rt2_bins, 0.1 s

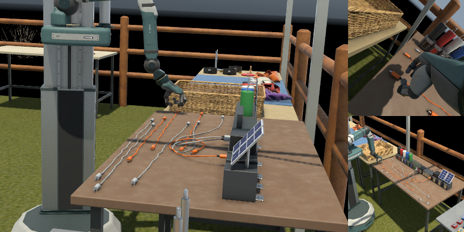R 86 519 33, -12 3 -99, 26 97 0, 11, tips 17 28 106, 17 66 108, 7 43 74. Base. Camera 2459 207 498, -97 13 -21, 12 99 4

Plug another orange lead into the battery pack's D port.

0 129 129 125 128 127 128 226 128 128 128 128 128 128 128 128 128 128 128 128
